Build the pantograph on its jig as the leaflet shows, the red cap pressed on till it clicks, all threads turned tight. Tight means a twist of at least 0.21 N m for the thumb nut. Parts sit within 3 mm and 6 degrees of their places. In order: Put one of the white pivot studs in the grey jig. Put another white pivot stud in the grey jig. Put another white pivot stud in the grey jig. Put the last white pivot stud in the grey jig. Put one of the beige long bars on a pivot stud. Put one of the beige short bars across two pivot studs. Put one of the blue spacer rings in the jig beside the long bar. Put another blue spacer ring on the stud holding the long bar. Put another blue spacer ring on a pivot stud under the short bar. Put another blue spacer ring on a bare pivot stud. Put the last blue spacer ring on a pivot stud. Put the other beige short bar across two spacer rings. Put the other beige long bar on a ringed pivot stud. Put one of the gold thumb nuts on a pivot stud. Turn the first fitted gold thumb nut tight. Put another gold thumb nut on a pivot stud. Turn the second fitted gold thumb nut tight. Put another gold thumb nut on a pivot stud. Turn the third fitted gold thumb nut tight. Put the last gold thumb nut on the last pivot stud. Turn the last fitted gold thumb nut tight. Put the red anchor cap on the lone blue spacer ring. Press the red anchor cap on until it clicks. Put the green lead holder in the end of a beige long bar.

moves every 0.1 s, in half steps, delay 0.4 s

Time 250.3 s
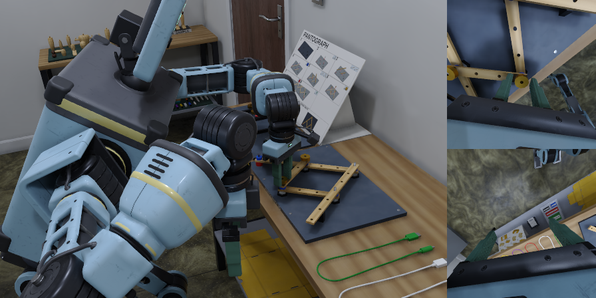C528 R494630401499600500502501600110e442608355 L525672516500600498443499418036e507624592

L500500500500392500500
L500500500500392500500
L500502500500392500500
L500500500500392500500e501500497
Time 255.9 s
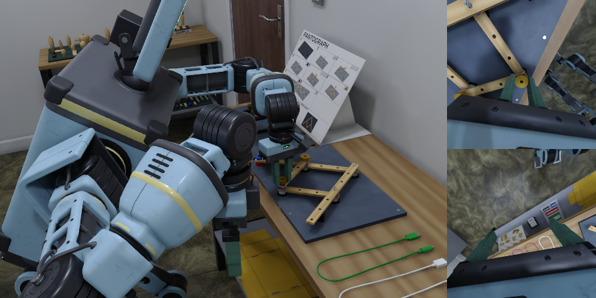C528 R494630401499600499502501600110e442608355 L525672516500600499409500459025e507623592

L500500500500392500500e499500503
L500500500500392500500
L500498500500392500500
L500500500500392500500
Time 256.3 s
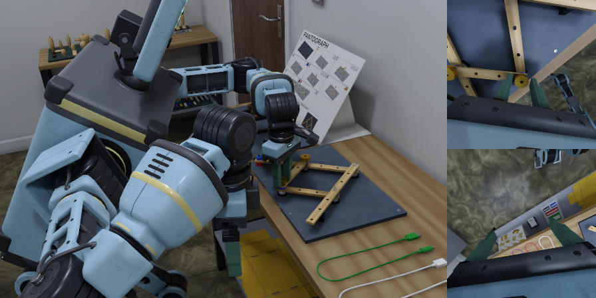C528 R493630401499600500502501600110e442608355 L525672516500600499443499418036e507624592

L502500499500392500500e500500500
L502500499500392500500
L500500500501392502500
L500500500499392503500
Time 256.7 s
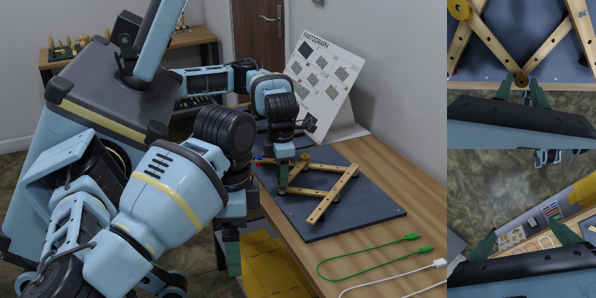C528 R493630401499600500502501600110e442608355 L525672516501600499520498402036e507625593

L500500500500392500500e500502500
L500500500500392500500
L500500500500392500500
L500500500500392500500e500504500
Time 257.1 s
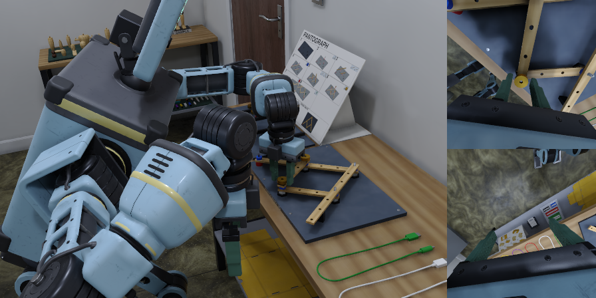C528 R493630401499600500502501600110e442608355 L525672516501600499585499447036e507625592

L500500500501392502500
L500500500501392502500
L500500500500392500500e500502500
L500500500500390500500
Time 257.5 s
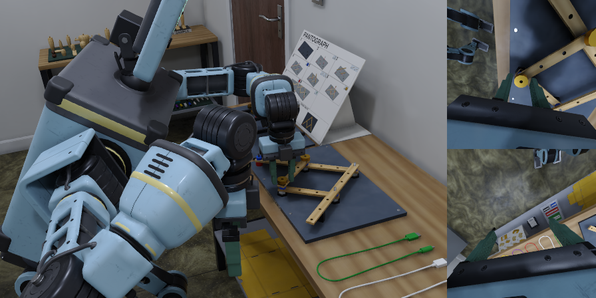C528 R493630401499600500502501600110e442608355 L525672516501600499597500525036e506627592

L498500501500390500500
L500500500500392500500
L500500500500392500500e499504498
L500500500500392500500
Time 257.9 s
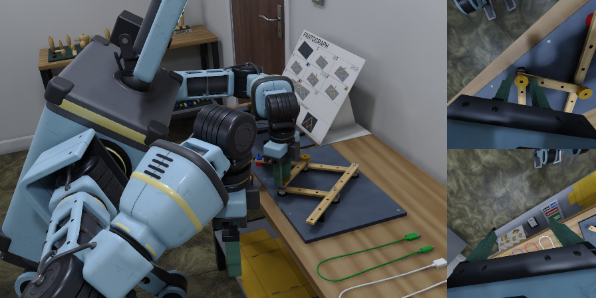C528 R494630401499600499502501600110e442608355 L525672516500600499548501588036e507628592

L500500500500392500500
L500500500500392500500
L500500500500392500500e500504500
L500500500500406500464
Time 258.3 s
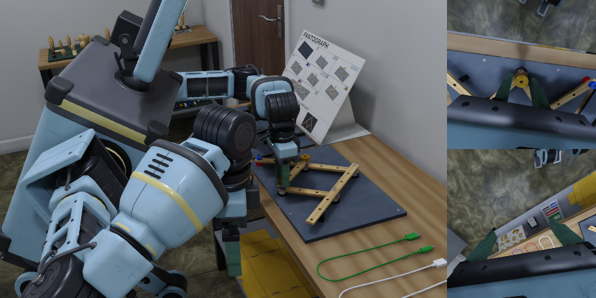C528 R494630401499600500502501600110e442608355 L525672516500600499469501595036e506629592

L500500500500482500500
L500500500500564500500
L500500500500602500500
L500500500500608500500e501488502
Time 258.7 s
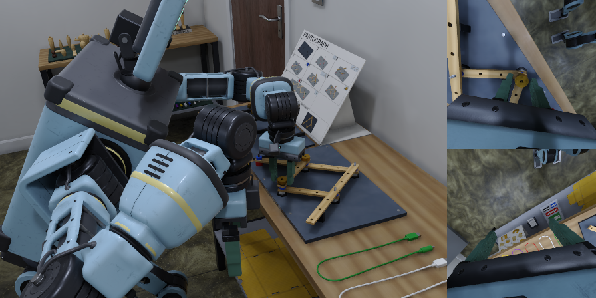C528 R493630401499600499502501600110e442608355 L525672516500600499410501543036e506631591

L500500500500608500500
L500500500500608500500
L500500500500608500500
L500500500500608500500e501490502
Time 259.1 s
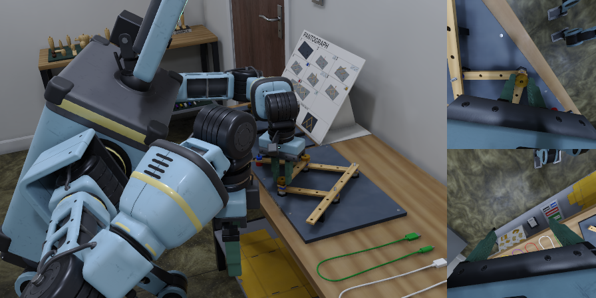C528 R493630401499600499502501600110e442608355 L525672516500600499423501564025e506631591

L500500500500608500500
L500500500500610500500
L500500500500610500500
L500500500500608500500e501490502
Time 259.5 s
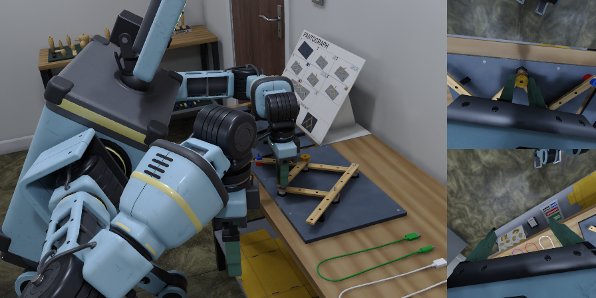C528 R494630401499600499502501600110e442608355 L525672516500600499493501600025e506629592

L500500500499608498500
L501500502499608498500
L501500502500608500500
L500500500500608500500e502488499
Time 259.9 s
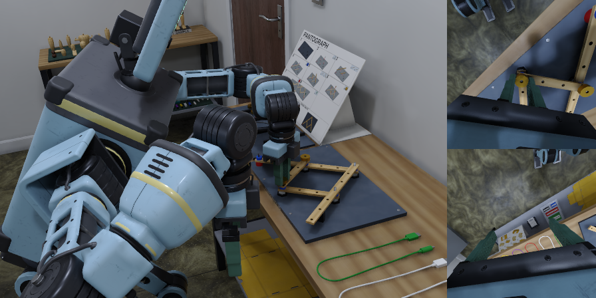C528 R493630401499600500502501600110e442608355 L525672516500600499568501573025e506628592

L500500500501608497500
L500500500501608497500
L501500502500610500500
L501500502500610500500
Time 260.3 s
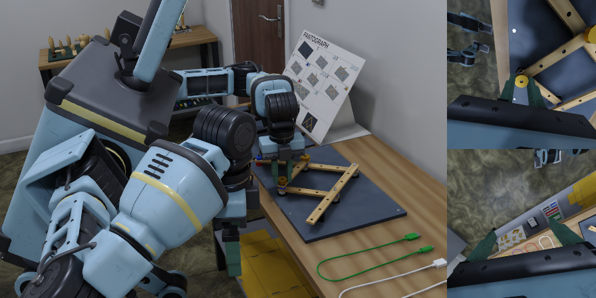C528 R493630401499600500502501600110e442608355 L525672516500600498600500501025e506627592

L500500500499608498500e499492503
L500500500499608498500
L502500499500608500500
L502500499500608500500
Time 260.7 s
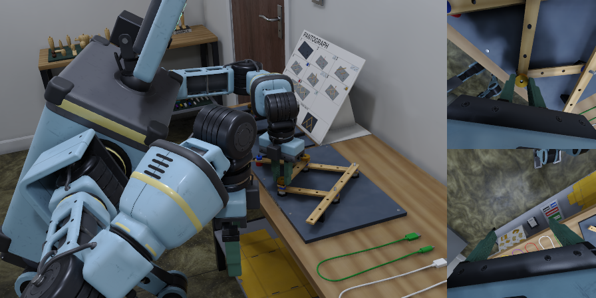C528 R493630401499600500502501600110e442608355 L525672516500600499569499428025e507625592

L500500500499608498500e500492500
L500500500499608498500
L500500500499610498500
L500500500500602500500
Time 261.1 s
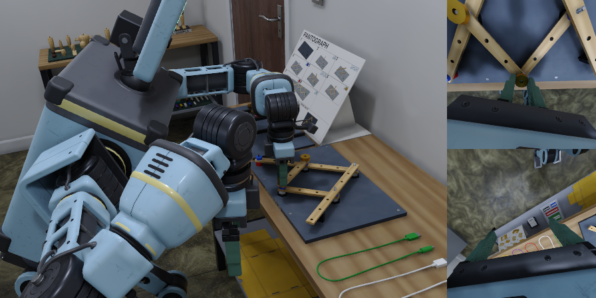C528 R493630401499600499502501600110e442608355 L525672516500600498495498400025e507624592

L500500500500562500500
L500500500500522500500
hold
hold
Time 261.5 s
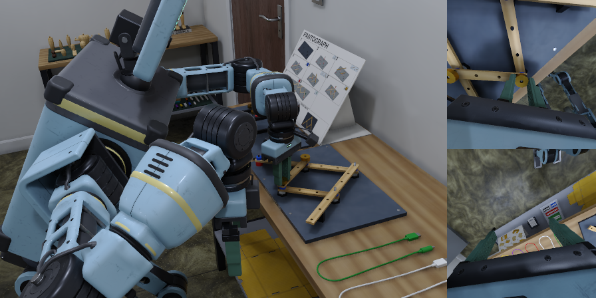C528 R493630401499600500502501600110e442608355 L525672516500600499424499435025e507623593

L500500500500456500511e500498500
L500500500500410500500
L500500500500392500500
L500500500500392500500e500500500
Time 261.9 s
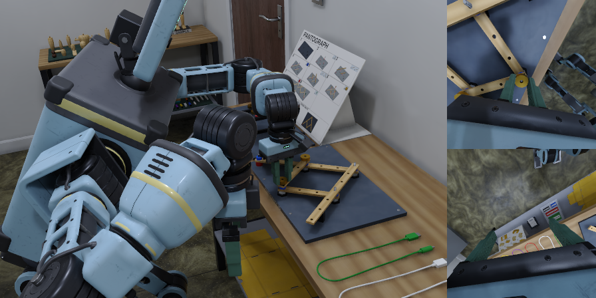C528 R493630401499600499502501600110e442608355 L525672516500600499409500459025e507623592

L500500500500392500500
L500500500500392500500
L500500500501392502500e500504500
L502500499500392500500
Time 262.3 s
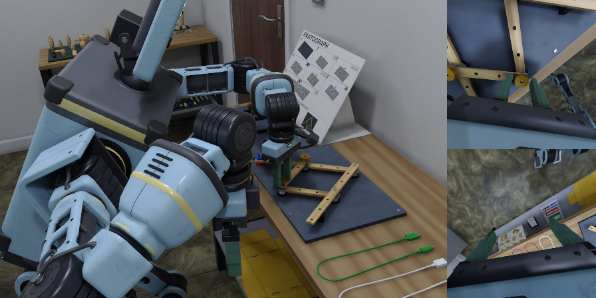C528 R493630401499600500502501600110e442608355 L525672516500600498442499418036e507624593

L502500499500392500500
L500500500500392500500e500502500
L500500500500392500500
L500500500501392502500
